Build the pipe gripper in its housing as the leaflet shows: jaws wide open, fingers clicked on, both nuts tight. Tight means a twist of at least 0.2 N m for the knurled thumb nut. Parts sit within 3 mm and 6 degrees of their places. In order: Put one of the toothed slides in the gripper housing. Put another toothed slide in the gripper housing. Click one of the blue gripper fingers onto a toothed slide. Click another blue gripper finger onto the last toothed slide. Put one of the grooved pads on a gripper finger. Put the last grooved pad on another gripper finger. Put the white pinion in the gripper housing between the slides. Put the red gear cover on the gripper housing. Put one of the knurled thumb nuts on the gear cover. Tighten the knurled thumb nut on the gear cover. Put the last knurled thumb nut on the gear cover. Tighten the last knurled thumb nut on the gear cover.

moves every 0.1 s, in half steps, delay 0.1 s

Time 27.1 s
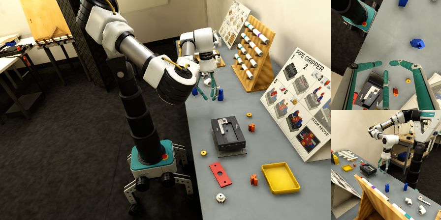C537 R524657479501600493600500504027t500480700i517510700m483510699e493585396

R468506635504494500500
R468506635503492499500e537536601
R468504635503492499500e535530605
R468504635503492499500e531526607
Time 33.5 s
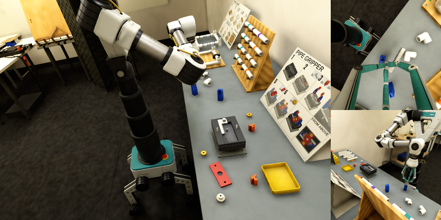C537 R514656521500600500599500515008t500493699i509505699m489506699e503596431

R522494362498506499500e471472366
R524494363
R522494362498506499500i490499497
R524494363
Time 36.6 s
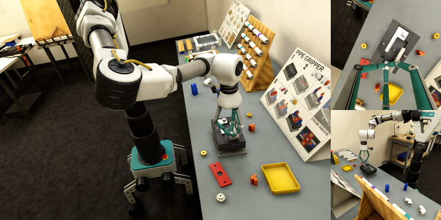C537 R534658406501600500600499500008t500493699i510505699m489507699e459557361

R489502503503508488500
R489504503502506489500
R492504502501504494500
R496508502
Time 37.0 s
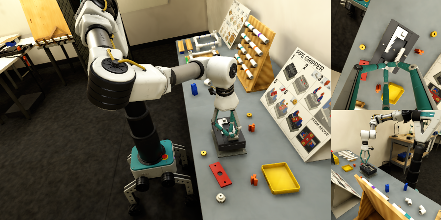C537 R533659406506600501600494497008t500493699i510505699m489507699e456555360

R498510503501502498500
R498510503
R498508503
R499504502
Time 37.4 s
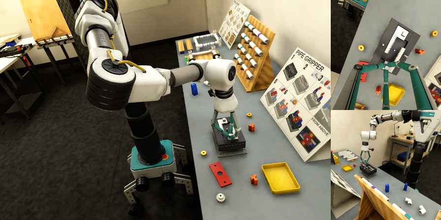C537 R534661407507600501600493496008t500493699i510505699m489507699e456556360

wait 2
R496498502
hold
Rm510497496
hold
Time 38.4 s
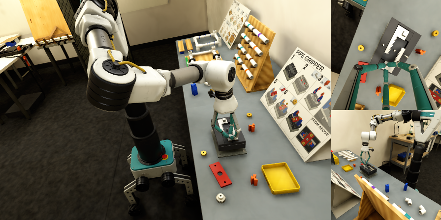C537 R533662406508600501600492496008t500493699i510505699m489507699e456556360

R496510502500500496500
R499508502
hold
Rt500501500i495499499m505499499
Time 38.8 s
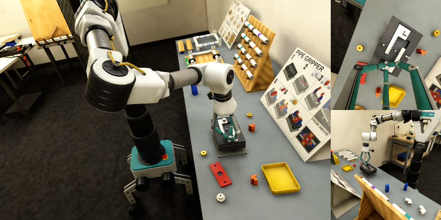C537 R534664406509600501600491496008t500493699i510505699m489507699e455557360

R496498502t500501500i500500501m500500501
Rt500499500i501501500m499501500
Rt500498500i501501500m499501500
Rt500497500i502501499m498501499
Rt500496500i502502499
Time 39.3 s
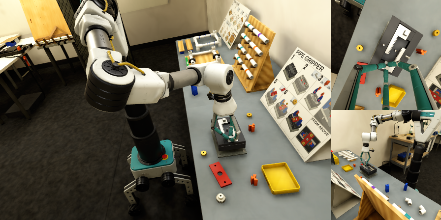C537 R533664406509600502599491496012t500492698i512506699m487508699e455557360

Rt500487501i506504500m494503500
Rt500485501i504503500m495502500
Rt500485502m497501501
Rt500489501m501500500
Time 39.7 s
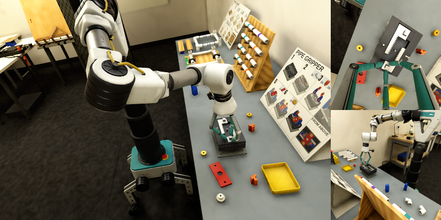C537 R534664406509600501599491496027t500481699i516510699m482510699e455557360

hold
Rt500494501m501500500
Rt500496502
Rt500497502
Rt500498502
hold
R498500503t500498501
R498490503t500499501
R499476506t500494501i504502500m496502500
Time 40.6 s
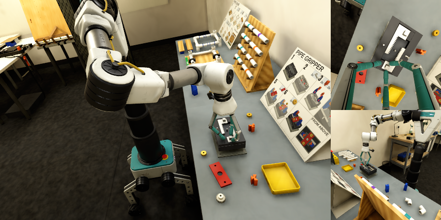C537 R533663406509600501600491496028t500478700i516510699m483510699e455556360

R500458519500496500500t500489500i508505500m492504500
R503448537500492500500t500494499
R505458561499488502500t500499499e525506508
R506474583499486502500e541522517
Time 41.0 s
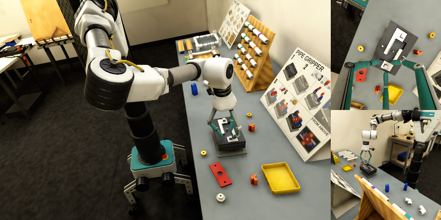C537 R534657411509600502600491500045t500470700i524514699m476514699e456556360

R509488606498482503500t500502500
R510494623498478503500
R513496634498476503500
R513496638498474503500
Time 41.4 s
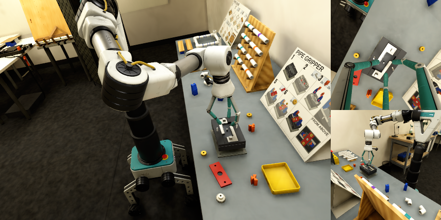C537 R536655430507600502599493511044t500472700i524514699m475514699e467564366

R513496638498474503500
R513496638498474503500
R513498638498474503500e582546577
R513496638499474502500
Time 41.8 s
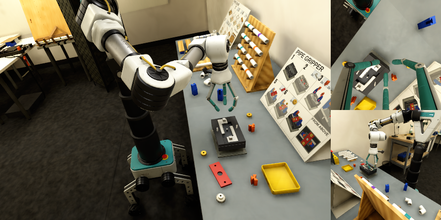C537 R538655451504600502597495525044t500472700i524514699m475514699e482575379

R513498638498474503500
R513496638498474503500
R513498638498474503500
R511496637499476502500
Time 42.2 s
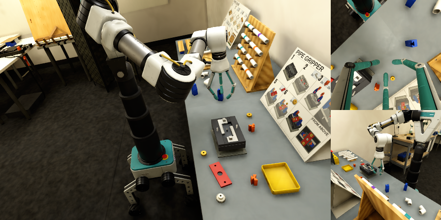C537 R541655477502600501591498541044t500472700i524514699m475514699e496581396

R508500626499478502500e560516599
R508504612499480502500
R507520590499484502500
R506536569500488500500
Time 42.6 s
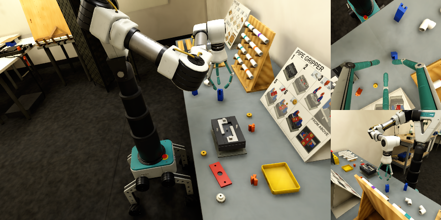C537 R542656494500600500586500551044t500472700i524514699m475514699e505584413

R501542540500492500500
R499538521
R499524506
R498512503
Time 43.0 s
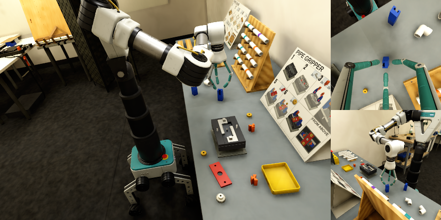C537 R543663501500600500584500555044t500472700i524514699m475514699e506587418

hold
hold
hold
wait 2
R499502497
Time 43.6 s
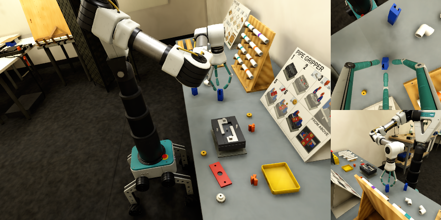C537 R543664501500600500584500555044t500472700i524514699m475514699e505587418

R500508496
R501516494
R500520496500498500500
R499520497
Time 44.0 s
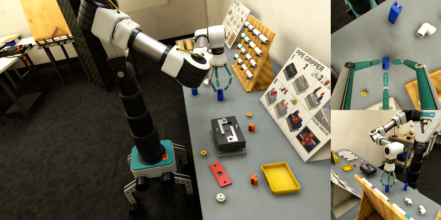C537 R543667500500600500584500555044t500472700i524514699m475514699e505588417

R498518499
hold
hold
hold
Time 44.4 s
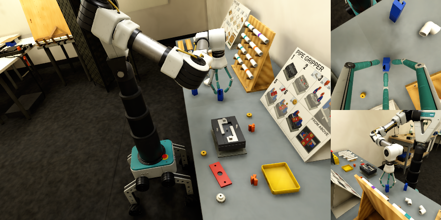C537 R543669500500600500583500555044t500472700i524514699m475514699e504589417

Rt500503500i498499500m502499500
Rt500505500i497498500m504498500
Rt500505500i497498500
Rt500505500i497498500m504498500
Rt500505500i497498500m504498500
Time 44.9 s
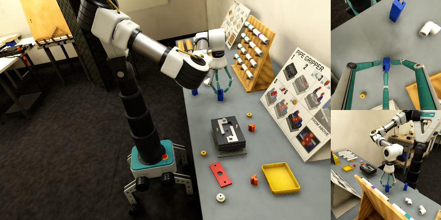C537 R543669500500600500583500555033t500478699i521512699m480512699e504589417

Rt500505500i497498500m504498500
Rt500505500i497498500m504498500
Rt500505500i497498500m504498500
Rt500505500i497498500m504498500
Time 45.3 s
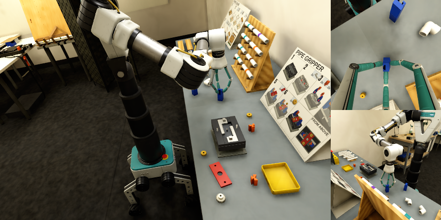C537 R543669500500600500583500555024t500484700i518510699m484510699e504589417

Rt500501500i497498500m504497500
Rt500503499i496498499m504497499
Rt500507497i491495497m509494496
Rt500509497i491494497m510495496
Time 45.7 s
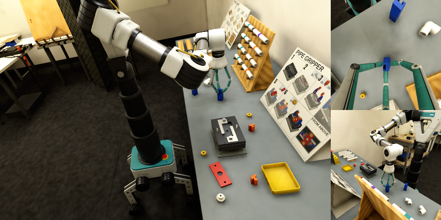C537 R543669500500600500583500555020t500486699i516510699m486508699e504589417

Ri491494497
Rm508495497
hold
hold
R497490498
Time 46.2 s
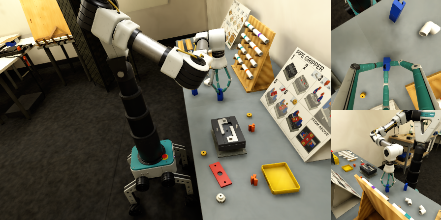C537 R543669500500600500583500555020t500486699i516510699m487508699e504589417

R496480491500498500500
R494472471501494498500
R491468448501490498500
R488462418501484498500
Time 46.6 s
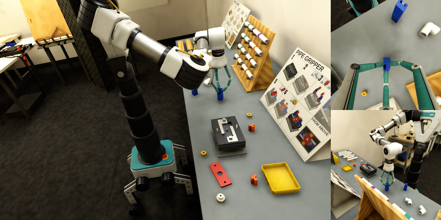C537 R543665496500600501582499558020t500486699i516510699m487508699e503587413

R485454396501478498500e467452399
R483448380503474499500e458442387
R480446374502474501500e448438385
R478446373502474501500e440438390
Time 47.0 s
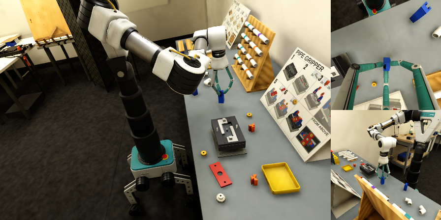C537 R540657477501600502573498568020t500486699i516510699m487508699e497578395

R479446371502474501500i491493496e433434394
R481446372502474501500e426430398
R481446372503474499500
R481448377502474501500
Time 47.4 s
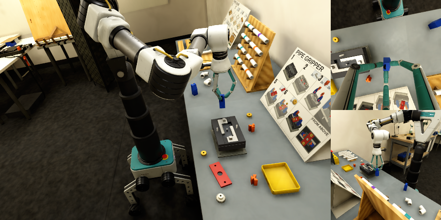C537 R537648452501600504560496580020t500486699i516509699m487508699e485567377

R482452386502476501500
R485464405502480501500
R489480426500484500500
R491500453500488500500
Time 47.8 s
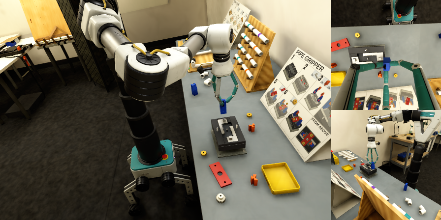C537 R535643436500600505551495586020t500486699i516509699m487508699e473558367

R494514475
R498516492
R498510499
hold
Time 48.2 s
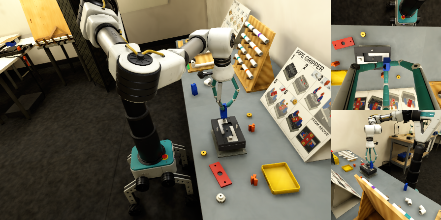C537 R535645434500600505549495587020t500486699i516509699m487508699e471558366

hold
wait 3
R499500502499500502500
R502502501
R502502501496498502500
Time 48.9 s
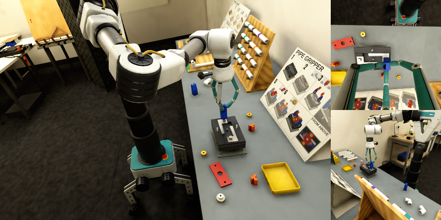C537 R535646434499600505549496587020t500486699i516509699m487508699e471558366

R502504501496498502500
R502506501
R501508503m507494497
R499506502
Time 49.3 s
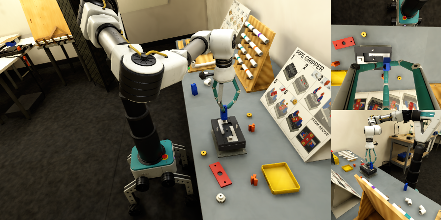C537 R535647433498600504548498588020t500486699i516509699m487508699e473559367

R497506501
hold
hold
hold
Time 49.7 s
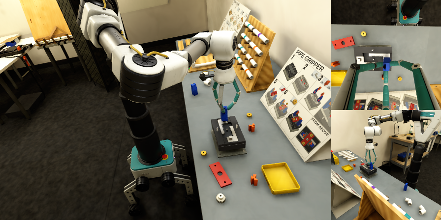C537 R535648433498600503548498588020t500486699i516509699m486508699e473559367

R498498503
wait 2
R498500503t500512496i487489495m513492495
R498504503498498499500t500515495i482487493m517489493
R495512504t500516494i482487492
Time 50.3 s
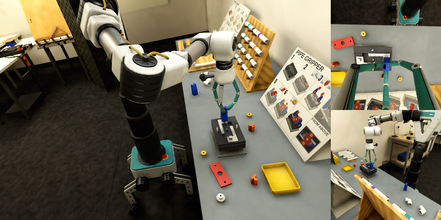C537 R535649434498600503548498588018t500486699i516508699m488507699e473560367

R495516504498496499500i481487492
R496518502
R498518503t501510497i486489494m511494496
R496520502t501511497i484488494m513494495
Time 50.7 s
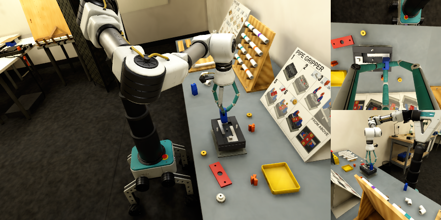C537 R535650434499600503547498588012t500490697i513507697m490505697e473561368

R496522502t501512496i483487493m515493494
R493522500t500513496i483490494m516492494
hold
hold
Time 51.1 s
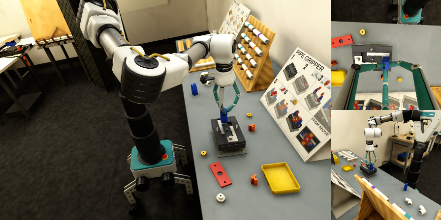C537 R536651434499600503547498588011t500490697i512508697m490504697e473561368

hold
R492514502
R492508502
R492504502
R492500502t500509497i488492496m512494496
Rt500503499i496497499m504498499
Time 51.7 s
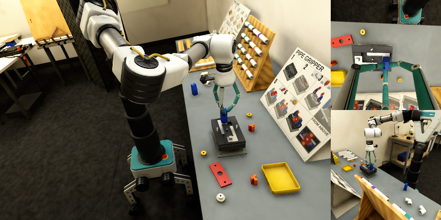C537 R536651434499600503547498589011t500490697i512509697m490504697e473561368

R492500502t500499500i501500500m499500500
Rt500498500m499500500
Rt500498500i502501500m499501500
Rt500497500i502501500m499501500
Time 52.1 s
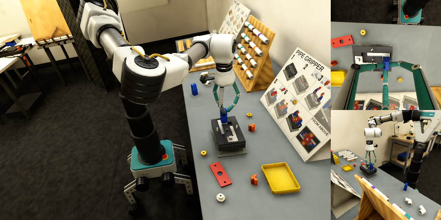C537 R535651434499600503546498589015t500489697i513510698m488505698e473561368

Rt500491501i506503500m494504500
Rt500482502i512505501m489507501
Rt500479502i510504501m490507501
Rt500481502i505502501
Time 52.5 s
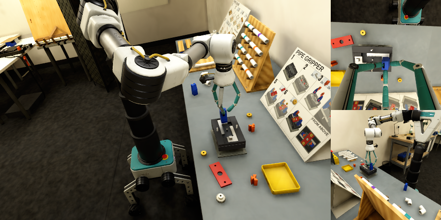C537 R535651434498600503546498589041t500472699i524514698m479511698e473561368

Rt500497501i500500501m497502501
Rt500504501
Rt500506500i500499501m499501501
hold
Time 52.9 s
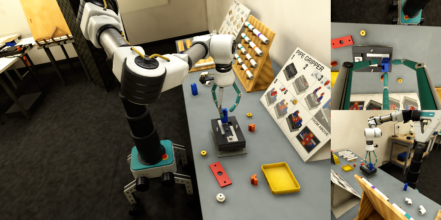C537 R535651434498600503547498588045t500470700i524514699m476513699e473561368

hold
R499506502
R499514502
R499530502
R499542502
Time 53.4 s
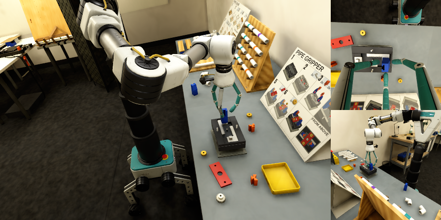C537 R535653434498600503547498588044t500471699i525514700m475514700e473562368

R501546503
R500538504
R499524509500500500500e503504502
R497512512
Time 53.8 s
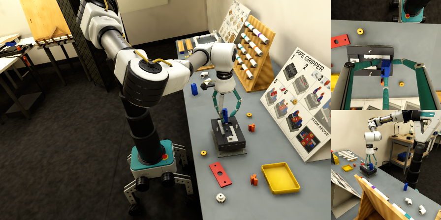C537 R535660434498600503547499588044t500471699i525514700m475514700e474565369

R498504515
R498500515
R499498513
R497498512
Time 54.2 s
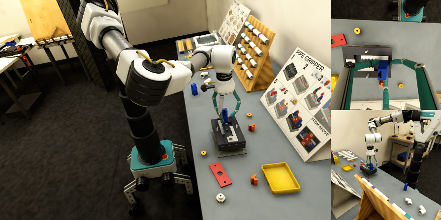C537 R535661436498600503547499588044t500471699i525514700m475514700e475565370

hold
hold
R499496502t500501500
R498494499
R499492495t500502500
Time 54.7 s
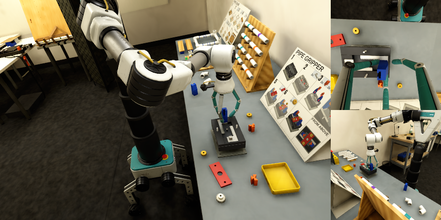C537 R535661437498600503547499588045t500471700i525514700m475514700e476565371

R499492495
Rt500501500
R498494499
Rt500499500
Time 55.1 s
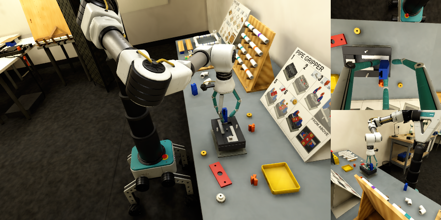C537 R535661436498600503547498588044t500472700i525514700m475514700e475565370

hold
hold
hold
R499486502
R497470501
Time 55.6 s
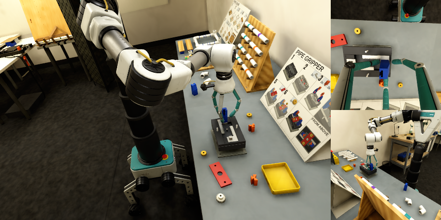C537 R535660436498600503547499588044t500471700i525514700m475514700e475565370

R499442502
R499422502
R498416503
R496424507
